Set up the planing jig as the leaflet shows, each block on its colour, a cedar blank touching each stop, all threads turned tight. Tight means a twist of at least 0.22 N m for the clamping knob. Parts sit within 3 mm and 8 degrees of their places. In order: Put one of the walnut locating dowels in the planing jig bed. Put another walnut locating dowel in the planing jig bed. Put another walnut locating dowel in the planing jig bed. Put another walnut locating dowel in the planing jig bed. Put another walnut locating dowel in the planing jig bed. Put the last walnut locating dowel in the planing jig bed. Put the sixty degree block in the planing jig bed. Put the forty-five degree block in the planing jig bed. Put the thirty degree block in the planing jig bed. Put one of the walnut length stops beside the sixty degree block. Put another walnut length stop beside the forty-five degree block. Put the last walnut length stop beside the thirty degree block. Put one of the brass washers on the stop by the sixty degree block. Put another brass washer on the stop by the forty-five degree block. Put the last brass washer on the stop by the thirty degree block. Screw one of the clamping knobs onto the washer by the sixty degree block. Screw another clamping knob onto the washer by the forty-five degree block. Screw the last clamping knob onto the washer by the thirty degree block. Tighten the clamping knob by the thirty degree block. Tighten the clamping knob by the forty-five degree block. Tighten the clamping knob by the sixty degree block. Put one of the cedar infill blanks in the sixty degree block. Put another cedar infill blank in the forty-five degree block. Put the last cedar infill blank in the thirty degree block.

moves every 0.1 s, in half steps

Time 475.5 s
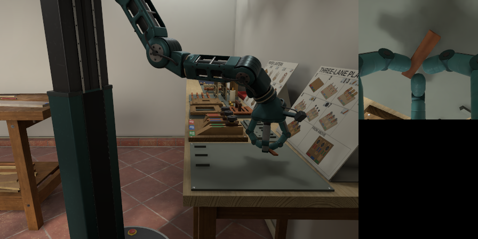C515 R558571423501600499402500483016t500481637i513507635m487507634e484502452

R474462549500464502500
R472468551502464502500
R470470551502466502500
R470472553500466500500
R471476555500464500500
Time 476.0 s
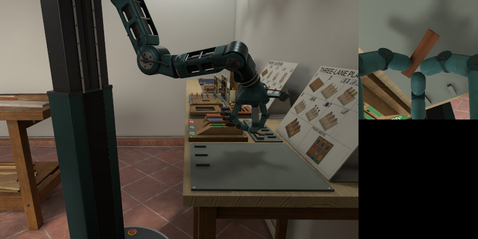C515 R549562437501600499413500451013t500480638i510506634m490506634e476507459

R469480556502464502500
R469482556502464502500
R469484556500466502500
R467486556500466502500
R467488558502464502500
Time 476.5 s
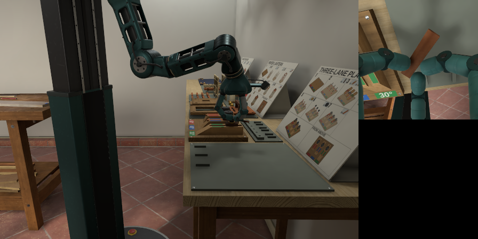C515 R540557452501600499434500425013t500480638i510506634m490506634e469511464

R469492556502464502500
R467496556500466502500
R467498558500466500500
R467504558502466500500
R467510556502466502500
